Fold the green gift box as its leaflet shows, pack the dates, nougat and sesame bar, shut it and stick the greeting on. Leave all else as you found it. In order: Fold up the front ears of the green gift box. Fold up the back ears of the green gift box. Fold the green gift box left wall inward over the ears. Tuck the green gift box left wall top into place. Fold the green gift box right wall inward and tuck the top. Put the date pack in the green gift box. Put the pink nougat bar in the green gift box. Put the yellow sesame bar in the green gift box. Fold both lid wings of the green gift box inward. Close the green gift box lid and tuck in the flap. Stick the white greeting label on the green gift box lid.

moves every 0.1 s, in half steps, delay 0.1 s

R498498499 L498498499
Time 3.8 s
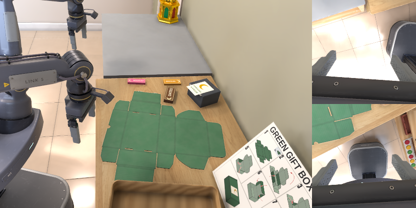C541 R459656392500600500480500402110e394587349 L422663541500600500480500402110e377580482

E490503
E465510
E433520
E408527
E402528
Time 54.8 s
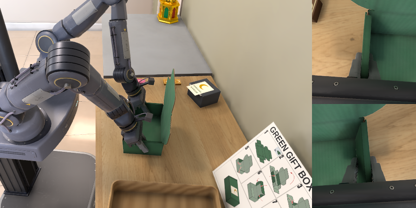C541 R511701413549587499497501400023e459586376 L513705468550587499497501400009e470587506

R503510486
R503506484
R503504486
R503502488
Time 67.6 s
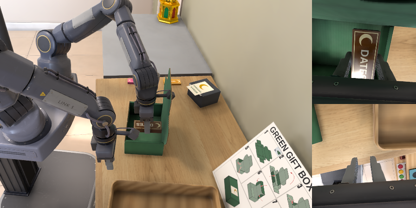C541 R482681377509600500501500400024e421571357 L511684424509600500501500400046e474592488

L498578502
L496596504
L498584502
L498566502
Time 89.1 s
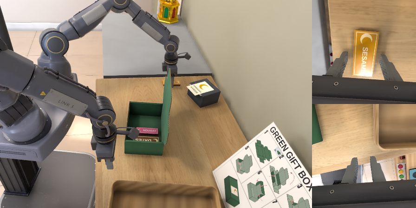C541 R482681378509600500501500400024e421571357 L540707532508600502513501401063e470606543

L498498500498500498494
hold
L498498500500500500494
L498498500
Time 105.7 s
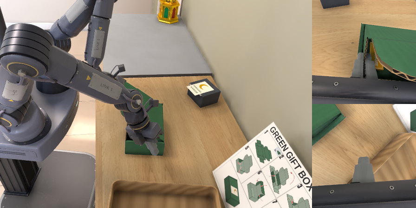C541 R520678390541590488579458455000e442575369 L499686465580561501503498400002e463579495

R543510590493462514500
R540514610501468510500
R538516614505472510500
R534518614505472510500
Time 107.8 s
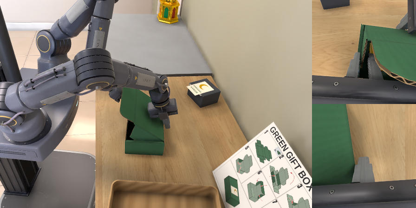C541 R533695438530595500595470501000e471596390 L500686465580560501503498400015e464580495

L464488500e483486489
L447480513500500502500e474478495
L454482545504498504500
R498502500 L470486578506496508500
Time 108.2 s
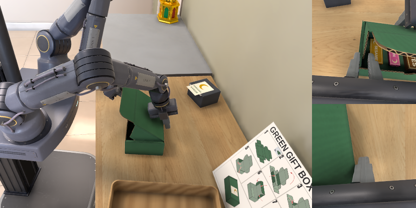C541 R533695438530595500595470501000e471596390 L492683467580560501503498400015e461577494

R500506500 L484492599509496512500
R502510500 L483492593509496520485
R502510500 L475488557508498530500e403450564
R504512500 L467484522504498538500e390448538
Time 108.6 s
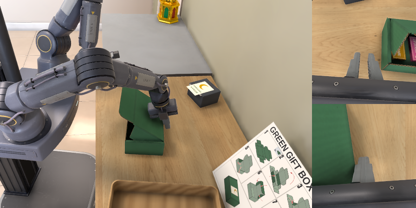C541 R533696438530595500595470501000e471596390 L489681485573568507506504400015e452570508

R502510498 L464482500502498540500e399460526
R502506498 L464482494502498540500
R502508498 L463482486500498540500
R502508498 L463482478498498538500
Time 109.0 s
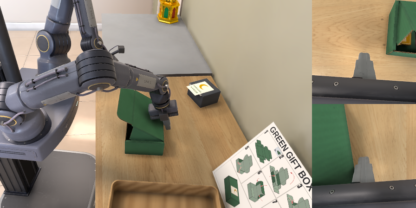C541 R533697439530595500595470501000e472597390 L482678485551585509505508400000e432562515

R502508498 L460484474498500540500
R502510498 L458486460496500540500
R504516498 L460490428490502539500
R506520498 L464494396484504533500
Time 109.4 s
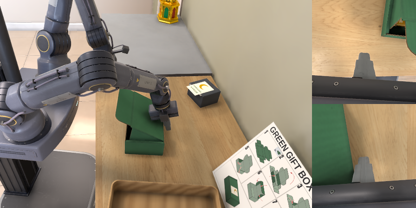C541 R534699439530595500595470501000e472598391 L474675479527596507504506400000e427561519

R506522498 L469498378478504527500
R506520498 L475500373475502523500
R504518498 L479502375477502521500
R506518498 L496510388479502517500
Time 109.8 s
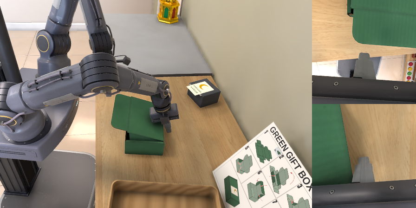C541 R535702439530595500595470501000e474601392 L469674454508599492502492400000e436563512

R506516498 L530526424485502511500
R506514498500498496500 L552532463490500507500
R504510498 L537522488
L512506497
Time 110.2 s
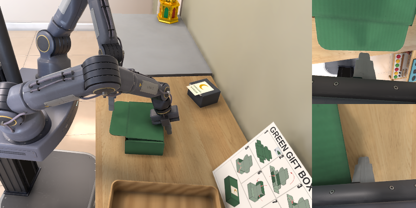C541 R536705439530595501595470502000e475602392 L475679440500599483502483401000e449569504

hold
hold
L496534500
L496568498
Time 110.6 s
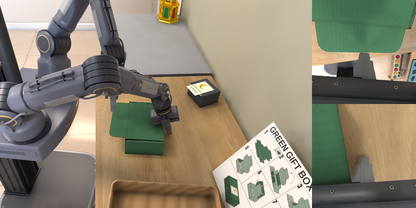C541 R536705439531595501595469502000e475602393 L476679440501598482502482402000e451569504

L496584498504502496500
L498578500506502492500
L496576500507500490500
R500500496 L494572500509498489500
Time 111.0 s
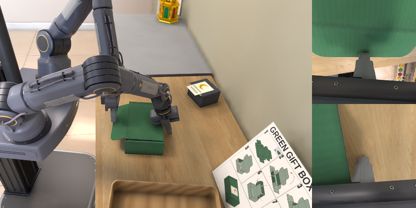C541 R536705439531595501595469502000e475602393 L476695440504599485500485401000e457574494

R496494496 L506540502509498483500
R492484494 L520504501509500477500
R488476497 L528480500507500474500
R484472499500500500500 L532470500507498474500
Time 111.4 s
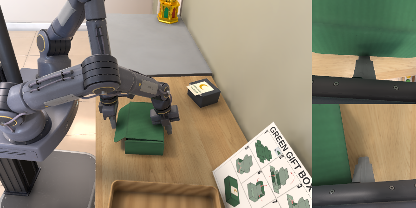C541 R536703438531595500595469502000e474601392 L477702440516598492499492400000e453575478

R484472499 L536462500503498482500
R486470499 L540452500
R488474501 L534448502
R490478503 L524450501500500504500
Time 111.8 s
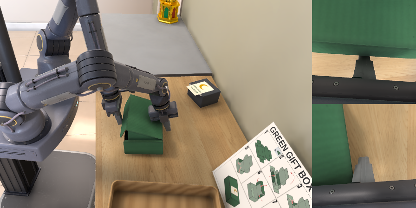C541 R533698438531595500595469501000e472598391 L484695440525596493499493400000e446571475

L524464501501500514500
R496496500 L532480500499500522500
R500510500 L524492501497500518500
R502518500 L510494501497500510500
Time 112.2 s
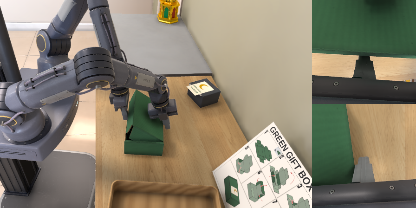C541 R533696438531595501595469501000e471596390 L489689440515599494500494400000e452571487

R504526498 L500492500496500504500
R506532498 L500492500496500504500
R510540497 L494494500
R510546495 L486490501
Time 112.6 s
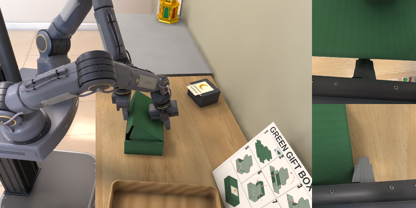C541 R534698439528596501596472502000e472598390 L489690440510599492500492400000e456573490

R510546495 L468482498494500504500
R508538496497502490500 L448478499491500511500
R508542496 L438482501489500515500
R510546495 L440482499489500513500
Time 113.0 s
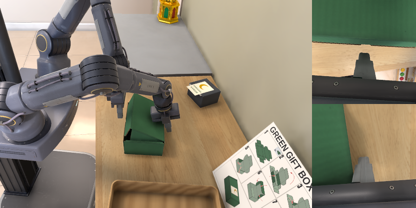C541 R535701439526596502596474502000e474601391 L481687440506599487500487401000e454571493

R512552495 L462488500492500508500
R512556493 L484494501
R510554493
hold
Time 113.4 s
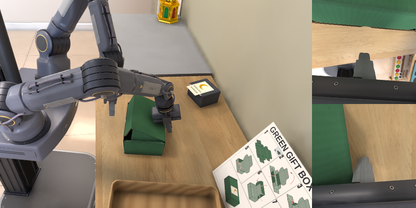C541 R535702439524597503597476502000e475604391 L474685440501599483501483401000e452570498

hold
hold
hold
L502498500
L504498500
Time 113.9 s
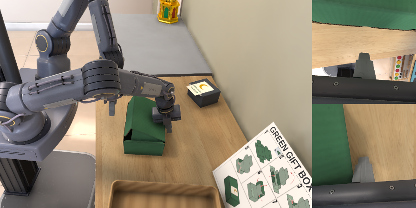C541 R535703439523597503597477501000e476604390 L474685440501599483501483401000e452570498

hold
L504500502
hold
hold
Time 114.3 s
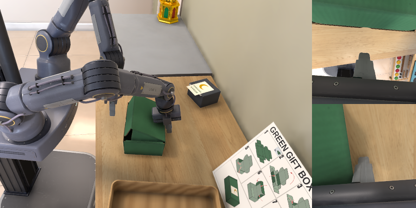C541 R535703439523597503597477501000e476604390 L475685440501599483501483401000e452570498

R506532492 L516506501504500496500
R502516492 L532512500507500490500
R496500492e487472511 L542514500509500487500
R494490492 L538512500509500487500
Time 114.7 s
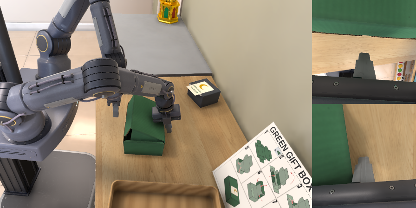C541 R535702439524597502597476502000e475603390 L479687440505599486500486401000e452571496

R494492492 L534508500507500490500
R500490496 L530504498506500494500
L530504502
R500498500 L526504501
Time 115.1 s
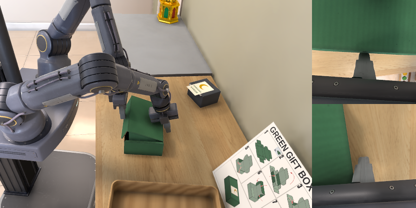C541 R534701438530595500595470501000e473600391 L486688440510599492500491400000e453572491

R500504500 L516502501
R498512500
R498516500 L506500500
R498520500 L504500500
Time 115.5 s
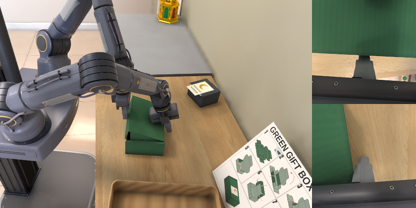C541 R535701438531595501595469501000e473600391 L488688440509599492500492400000e455573491

R498520500
hold
hold
hold
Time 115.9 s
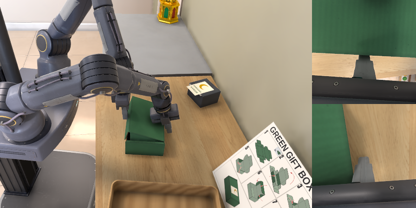C541 R535702438530595501595470501000e474601391 L488688440510599492500492400000e455573491

R496508498 L478518499501500488500
R496504498 L458536500503500478500
R492498498 L458538500503500480500
R492494498 L476532499501500486500e475500439
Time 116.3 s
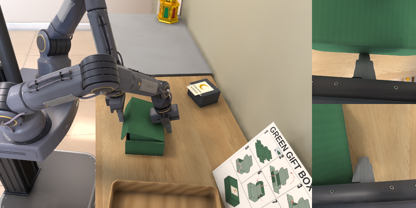C541 R535702438530595501595470501000e474601391 L483693440518598493499493400000e451571485

R494490500 L490530501501498490500e485508447
R496486500 L498526502501500490500
R492478500 L512498501
R490474501 L526470501
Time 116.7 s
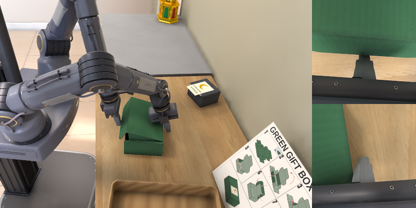C541 R534700438531595500595469501000e473599391 L482698440526596494499494400000e446572473

R492480502 L526460501
R494486502 L516466501498500502500
R494490500 L506470502
R494492500 L506472502500500502500
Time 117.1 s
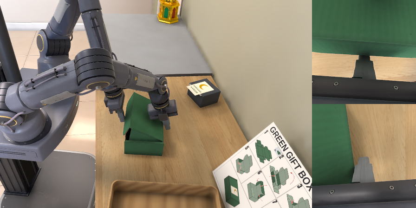C541 R533696438531595500595469501000e471596390 L486691440525597493499493400000e447570480

L504482500
R496498500 L502492500
hold
hold
L508498500500500502500
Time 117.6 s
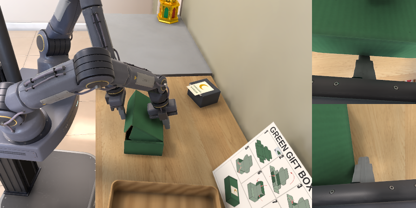C541 R533695438531595500595469501000e470596390 L486688440524597494499494400000e447569484

R498498500 L518498499498500506500
L524498501498500508500
L522498501500500506500
R500510500
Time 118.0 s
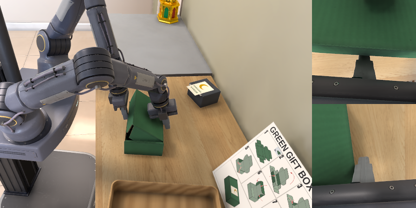C541 R533695438531595500595469501000e470596390 L489688440521598493499493400000e450570486

R504520500 L504500500
R506532500 L498500500
R508538498 L498498500
R508538498 L498494500498500500500
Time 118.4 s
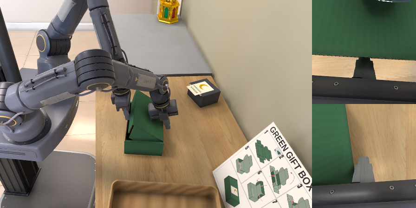C541 R533696438529596501596471501000e472597390 L490689440519598494499494400000e452572486

R508540496 L498492500
R508540496 L498492500500498502500
R510540495 L498492500
R510538495 L500490500
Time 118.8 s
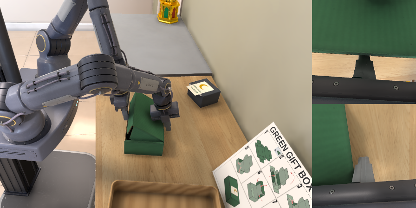C541 R534699438526597502597474501000e473600390 L489690440517598494499494400000e452572487

L502490500498500498500
hold
hold
R504526494 L510490499496500504500
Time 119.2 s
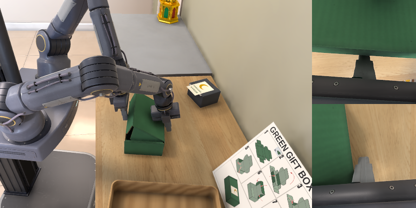C541 R534700439525597502597475502000e474601390 L488690440516598494500494400000e452572487

R502520494 L514488499493500510500
R500514494 L518486499489500513500
R498510494 L518486501489500513500
R496506496 L516488501489500513500
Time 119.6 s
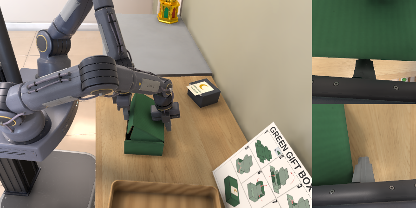C541 R534699439525597502597475502000e474601390 L490689440509599490500490401000e456574492

R498502496 L514488499491500513500
R502502498 L506492500492500506500
R502510498 L504494500496500498500
R502516498 L500496500
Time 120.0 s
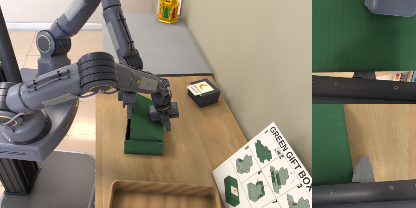C541 R534699438529596501596471501000e473599391 L492688440501599484501484401000e460577498

R504520498 L498494500500500494500
R504522498 L496494500502500492500
R504522498 L492494500503500490500
R502522498 L490496499503498490500
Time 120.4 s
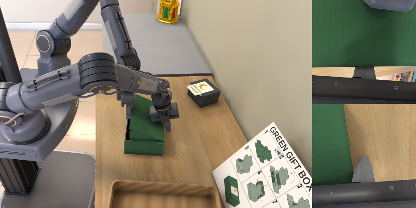C541 R534700438529596501596471501000e473600391 L491688440504599484500484401000e459575497

R502518498 L488498499503498490500
R502514498
L498498500502500496500
hold
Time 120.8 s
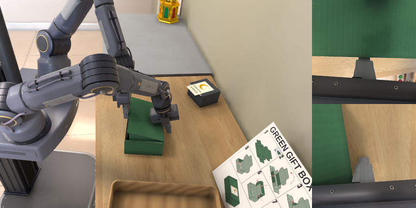C541 R535702438530596501596470501000e474601391 L489687440510599486499486401000e455573494

hold
R500512498 L474494499498500504500
R502518498 L448488499497500510500
R504520498 L430486500495500514500
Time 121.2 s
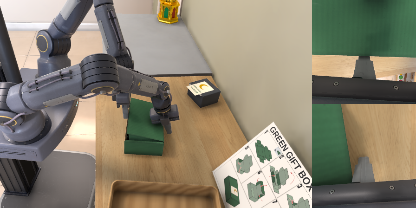C541 R535703438530595501595470501000e474601392 L487687440509599486500486401000e454572495

R506520498 L434488502495500514500
R506524500 L454492501
R508526500
R506524498
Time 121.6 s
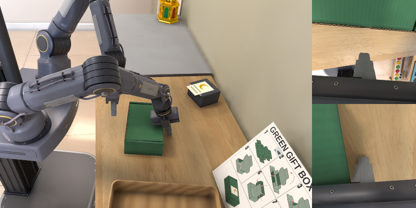C541 R536706438530595500595470501000e475603393 L475685440501599483501483401000e451570499

hold
hold
R506518498
hold
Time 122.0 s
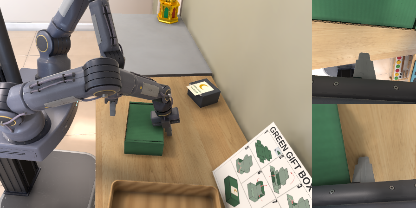C541 R536706438528596501596472501000e476604392 L475685440501599483501483401000e451570498

hold
L498500500
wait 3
R502488498500502494500 L521492545486474493526
R496458496498502496500 L543484590469446486500
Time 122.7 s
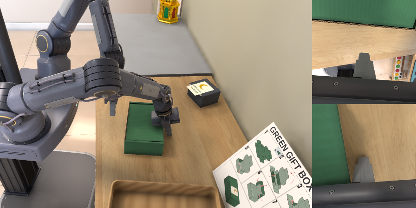C541 R536707438528596501596472501000e476604392 L475685440501598482502482402000e451570498

R492432498498502498500 L556478613461432482500
R486424501500502502500e479464481 L560480603461434480500
R486426497502506504500e481470481 L573484596461434476500
R486436495502514506520 L583486589462434474500
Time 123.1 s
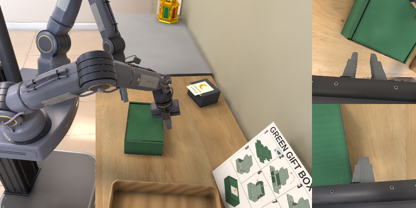C541 R534694438526596500596474500000e472598390 L487681462526589463540455420026e441566517

R488448495504532506500 L595488583464436470500
R490460495508548506500 L606490576464438466500e534526530
R490472493508560508500 L618494567464440462500
R490474493510566507500 L628498561466440458500
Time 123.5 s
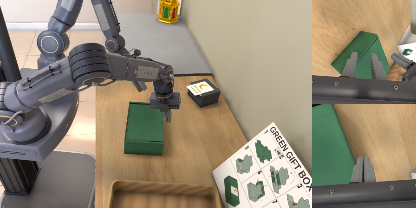C541 R532684437522597498594478475008e468593389 L507679478561569461555428457026e442570527

R488478493510572507500 L627506549470442458500
R488480493510574507500 L620512535476446459500
R488482495510574507500 L612518526482450463500
R490480493512574507500 L601522518488450465500
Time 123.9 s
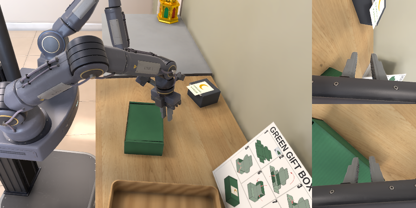C541 R530680436515599496571486430020e466589392 L533681488589542480541409494026e460582527

R488480493512574507500 L595526513492446468500
R488480493510574507500e496494500 L585528507496448472500
R488480495510574507500 L554520501499464482500
R490482495510570507500
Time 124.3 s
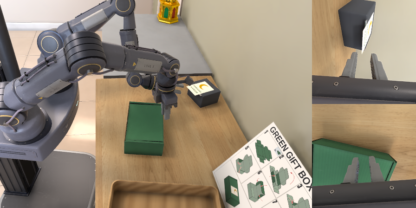C541 R528676434508600498526496404020e465587393 L552686492597522512521403510026e478601517

R492488496506544504500
R496494500502518502500
hold
R498500500
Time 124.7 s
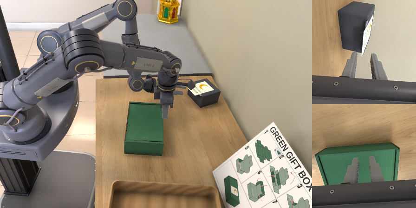C541 R527674434505600500499500400020e464586393 L552686491597521515519402510026e480604514

hold
hold
L498498498
R496498498
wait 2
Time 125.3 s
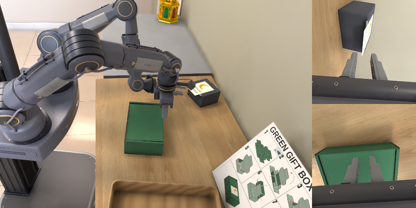C541 R527674434505600500500500400020e464586393 L552687491597521515519402510026e481604514

hold
L523506509
L549512519
L558512529
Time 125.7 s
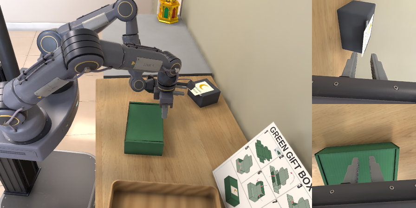C541 R526674434505600500500500400020e463585393 L556687492597521515519402510026e481604514

L546506525
L527502517
hold
hold
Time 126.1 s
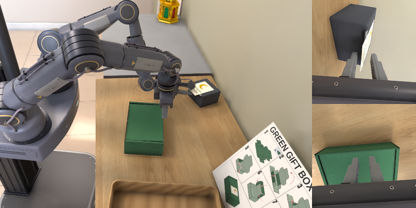C541 R526674434505600500500500400020e463585393 L564689496597521515519402510026e482608516

L498496498500500500474
hold
hold
hold
